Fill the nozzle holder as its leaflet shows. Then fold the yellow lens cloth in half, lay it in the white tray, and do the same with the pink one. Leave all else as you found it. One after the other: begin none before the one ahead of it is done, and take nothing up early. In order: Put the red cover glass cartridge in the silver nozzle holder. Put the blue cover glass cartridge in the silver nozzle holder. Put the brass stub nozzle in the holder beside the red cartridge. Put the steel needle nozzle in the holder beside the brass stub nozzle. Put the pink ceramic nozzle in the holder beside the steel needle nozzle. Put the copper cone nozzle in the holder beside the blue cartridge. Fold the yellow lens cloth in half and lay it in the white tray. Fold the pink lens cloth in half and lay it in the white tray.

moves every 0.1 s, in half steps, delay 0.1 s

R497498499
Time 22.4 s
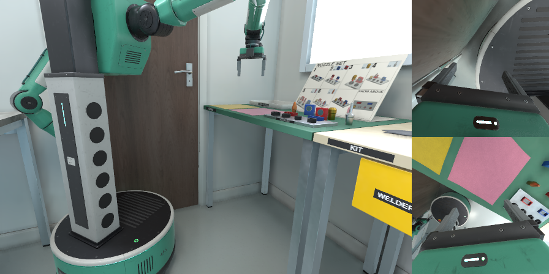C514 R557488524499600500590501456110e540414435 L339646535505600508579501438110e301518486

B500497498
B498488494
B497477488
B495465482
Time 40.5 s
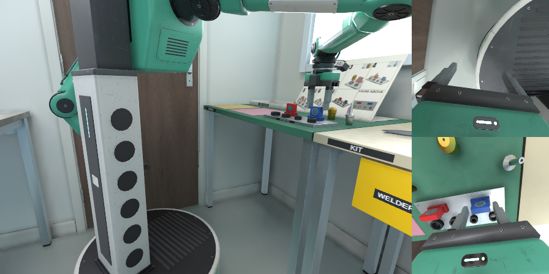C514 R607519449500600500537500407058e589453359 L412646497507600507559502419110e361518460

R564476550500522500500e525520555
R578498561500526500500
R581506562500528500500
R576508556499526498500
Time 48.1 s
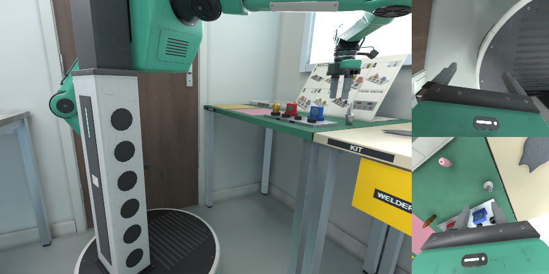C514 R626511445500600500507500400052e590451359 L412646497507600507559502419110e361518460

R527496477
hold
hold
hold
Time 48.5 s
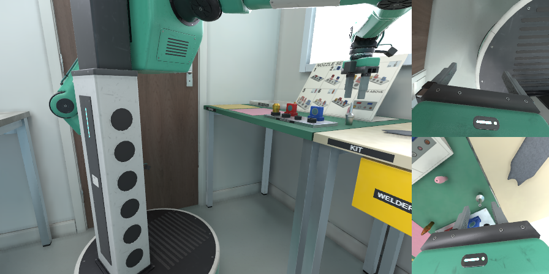C514 R633510439500600500507500400052e589449357 L412646497507600507559502419110e361518460

hold
R496514502500500500497
R496532502500500500493
R496548502
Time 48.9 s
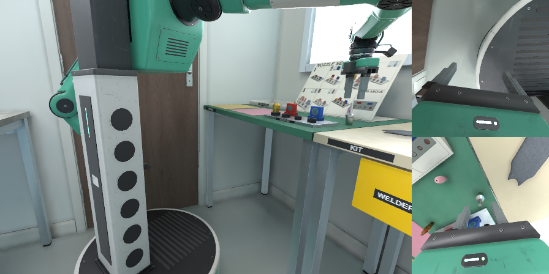C514 R633511440500600500507500400052e589449358 L412646497507600507559502419110e361518460

R498554501500500500496
R498550501
R497542499
R497532499
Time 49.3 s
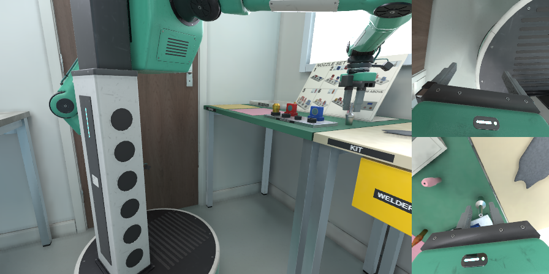C514 R633523440500600500507500400041e590452359 L412646497507600507559502419110e361518460

R497524499
R498512501
hold
hold
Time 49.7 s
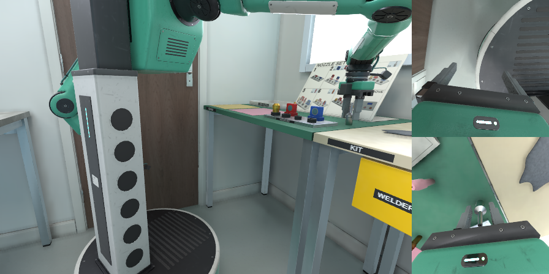C514 R633529440500600500507500400041e590454360 L412646497507600507559502419110e361518460

R497496499500500500474
hold
hold
hold
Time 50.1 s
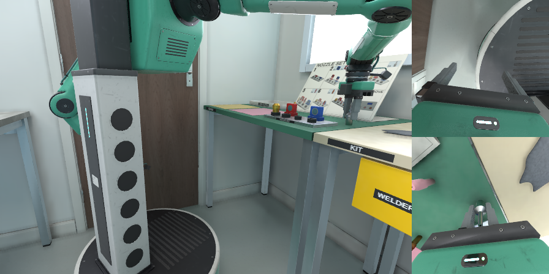C514 R633529440500600500507500400026e590454360 L412646497507600507559502419110e361518460

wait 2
R496474502
R489450505
R466436518
R441436529
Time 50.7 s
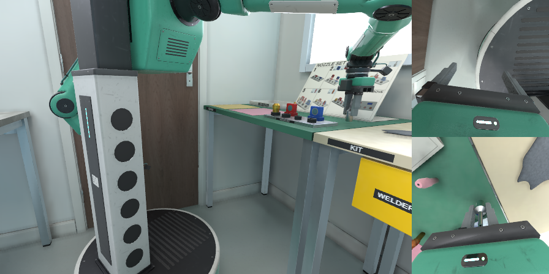C514 R632524440500600500507500400026e589453359 L412646497507600507559502419110e361518460

R425438538
R416448542
R411466547
R409482550
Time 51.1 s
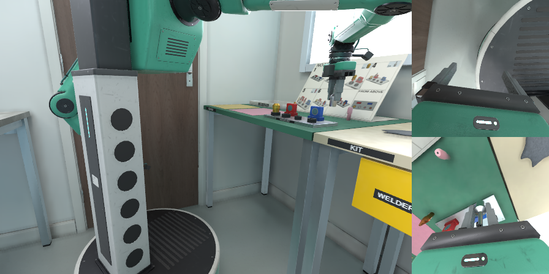C514 R617511448500600500507500400026e590451359 L412646497507600507559502419110e361518460

R407500551
R410516548e513524534
R414532543500500500500e512528536
R424538541
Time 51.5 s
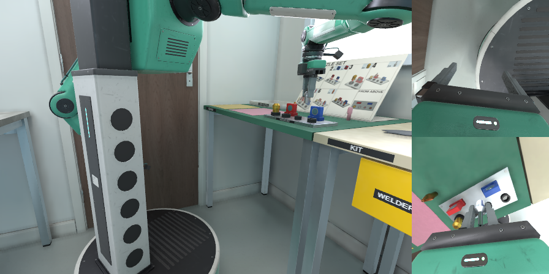C514 R598511458500600500507500400026e592456366 L412646497507600507559502419110e361518460

R442532531
R461522520
R478510510
hold
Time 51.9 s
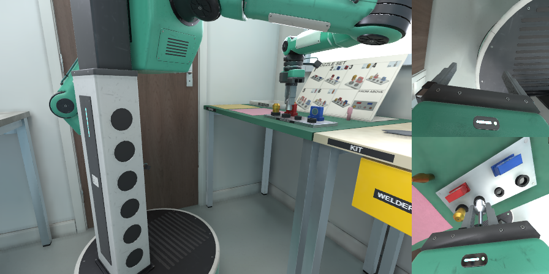C514 R585518465500600500507500400026e594462373 L412646497507600507559501419110e361518460

hold
hold
hold
R498508501
R498518501
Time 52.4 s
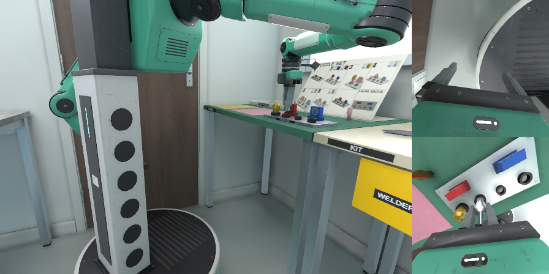C514 R584519466500600500507500400026e594463373 L412646497507600507559501419110e361518460

R497520499
R497518499
R498516501
R498516501
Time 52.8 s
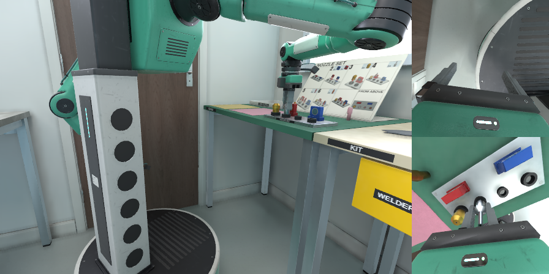C514 R584523466500600500507500400026e594464373 L412646497507600507559502419110e361518460

R497510499
hold
R497500499
hold
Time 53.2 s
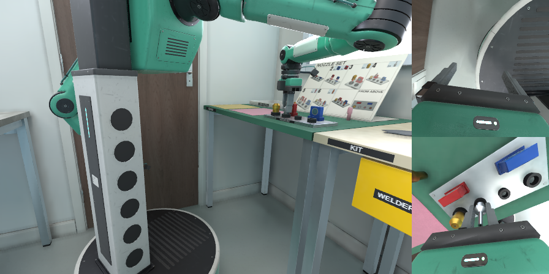C514 R585525466500600500507500400026e593465373 L412646497507600507559501419110e361518460

R497500499500500500515
hold
hold
hold
R498494501
